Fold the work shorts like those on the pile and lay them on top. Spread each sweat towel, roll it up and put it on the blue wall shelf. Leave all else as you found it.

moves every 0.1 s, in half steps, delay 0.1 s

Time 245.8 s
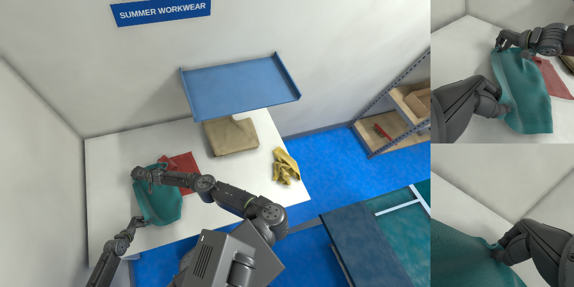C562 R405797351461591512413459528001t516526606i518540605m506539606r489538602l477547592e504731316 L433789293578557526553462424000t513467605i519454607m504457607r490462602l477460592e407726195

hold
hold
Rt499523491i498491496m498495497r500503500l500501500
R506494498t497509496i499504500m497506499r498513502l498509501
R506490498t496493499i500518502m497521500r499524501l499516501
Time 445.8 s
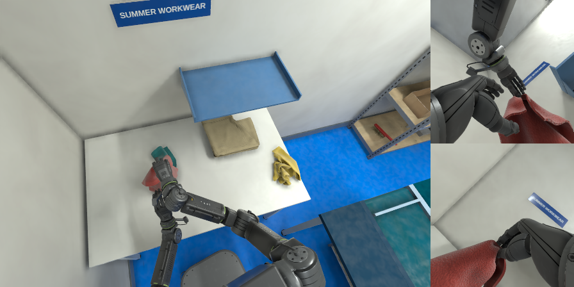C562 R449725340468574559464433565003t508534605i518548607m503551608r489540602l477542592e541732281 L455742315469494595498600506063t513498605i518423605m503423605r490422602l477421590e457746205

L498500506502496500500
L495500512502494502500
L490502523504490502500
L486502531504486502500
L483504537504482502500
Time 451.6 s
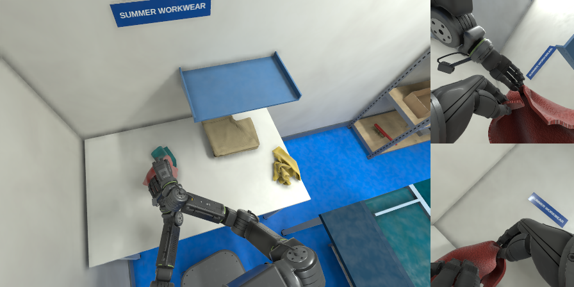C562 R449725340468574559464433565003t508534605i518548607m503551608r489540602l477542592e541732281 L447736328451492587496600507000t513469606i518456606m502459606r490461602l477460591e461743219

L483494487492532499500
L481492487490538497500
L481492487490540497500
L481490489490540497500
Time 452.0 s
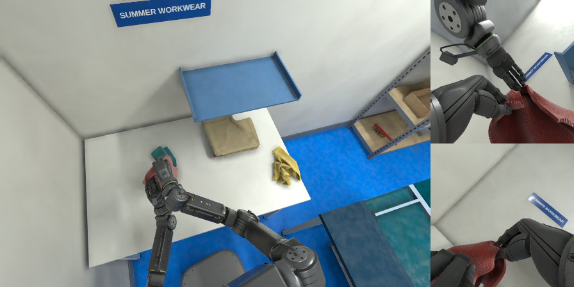C562 R449725340468574559464433565003t508534605i518548607m503551608r489540602l477542592e541732281 L445736327467497594498600502000t513469606i518456606m502459606r490461602l477460591e451743213

L481488491490542497500
L481488493488542499500
L481488493488542499500
L482486495488540499500
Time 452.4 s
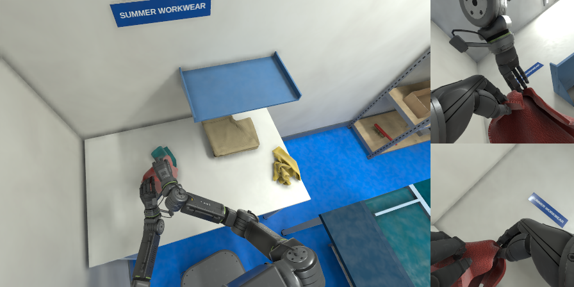C562 R449725340468574559464433565003t508534605i518548607m503551608r489540602l477542592e541732281 L443734326491504599500600496000t513469606i519456606m502459606r490461602l477460591e438738210

L482484497486540501500
L482482499484538503500
L482482503484538503500
L482480507484538503500
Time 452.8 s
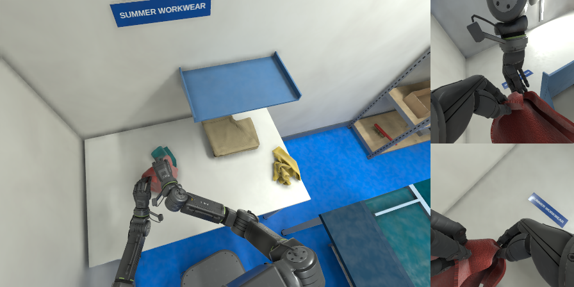C562 R449725340468574559464433565003t508534605i518548607m503551608r489540602l477542592e541732281 L440732326513512598497599489000t513469606i519456606m502459606r490461602l477460591e426729210

L483478511482538505500
L481476515482538505500
L481476517482538505500
L483478515484532505500
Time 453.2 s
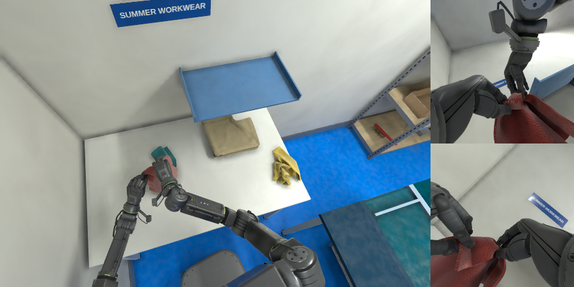C562 R448725340468574559464433565003t508534605i518548607m503551608r489540602l477542592e541732281 L437729328534521592492598480000t513469606i519456606m502459606r490461602l477460591e416718215

L487480511488526503500
L494486506492516503500
hold
hold
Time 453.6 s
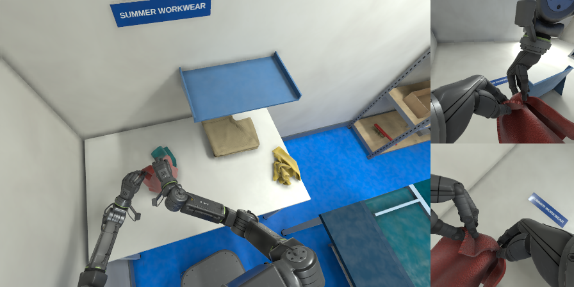C562 R448725340468574559464433565003t508534605i518548607m503551608r489540602l477542592e541732281 L435727330546527585487596476000t513469606i519456606m502459606r490461602l477460591e413712219

hold
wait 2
Rt506521492
Rt505509497i499497498m500498497r499509502l497508502
Rt504486501i499515500m500514499r498525502l497523502
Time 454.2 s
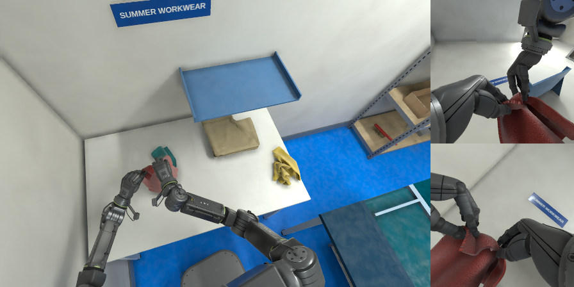C562 R448725340468574559464433565003t508534605i518548607m503551608r489540602l477542592e541732281 L435727330546528584487596475000t513469606i519456606m502459606r490461602l477460591e413712219

Rt504470500i499523500m500521498r499532500l499531499
Rt504468499i499527498m501519498r500526498l502523498
Rt501479498i500517498m500514498r502514498l503515497
Rt500492499i500507499m500507499r502506499l502507498
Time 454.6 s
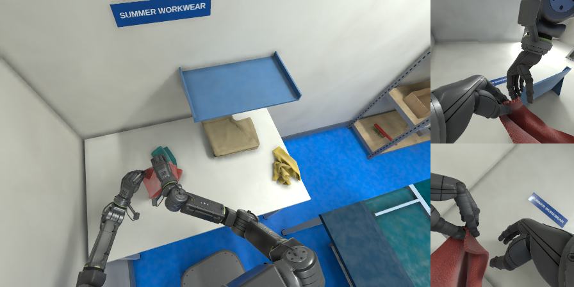C562 R449725340468574559464433565053t513506605i517573606m503572605r488573603l475573592e541732281 L435727330546528584487596475000t513469606i519456606m502459606r490461602l477460591e413712219

Rm500503500
hold
hold
R506498498
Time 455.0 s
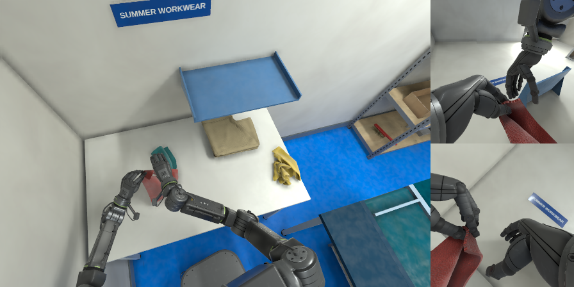C562 R448725340468574559464433565062t512502605i517577605m503576605r490576602l476578591e541732281 L435727330546528584487596475000t513469606i519456606m502459606r490461602l477460591e413712219

R516492497500498502500 L502496500
R528486494500496502500e529502514 L504492502498502502500
R547480491502492502500e556498532 L504488504496504504500
R563478487504488502500e577498539 L506486506494506504500
